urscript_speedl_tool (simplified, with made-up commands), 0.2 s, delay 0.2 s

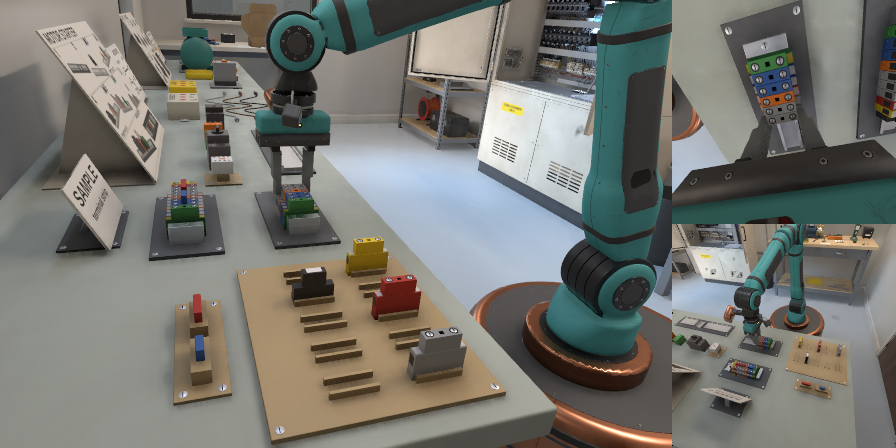R -59 267 721, 0 100 -1, -96 0 -29, 37. Camera 312, 2 42 91, 100 -5 0

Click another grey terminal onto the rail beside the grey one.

speedl(in_tool([0.004, -0.001, 0.009, -0.02, -0.02, 0.00]), a=5)
rq_move(139)
